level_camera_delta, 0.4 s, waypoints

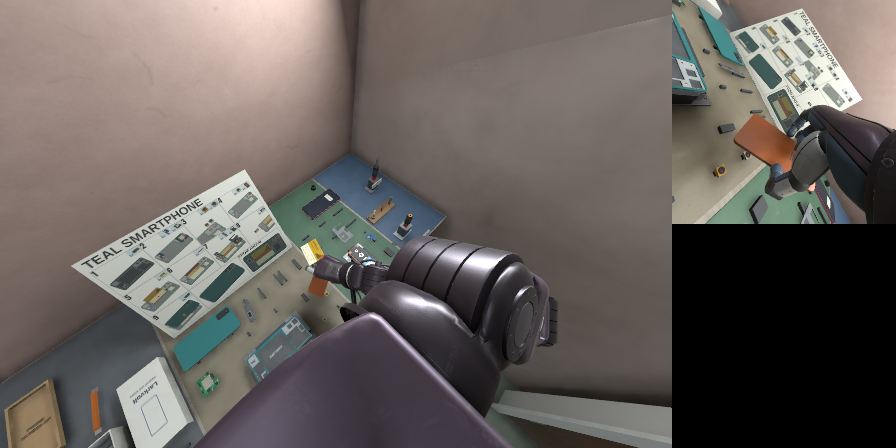R -42 626 235, -20 94 28, -91 -28 29, 27, tips 13 12 91, 13 66 91, 6 37 54, -8 35 48, -18 34 44. Base. Camera 708, 0 83 55, 100 0 0

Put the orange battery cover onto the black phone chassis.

R570495512513437470485t500505499i501496499m500500501r500499500l501499500 B500500500
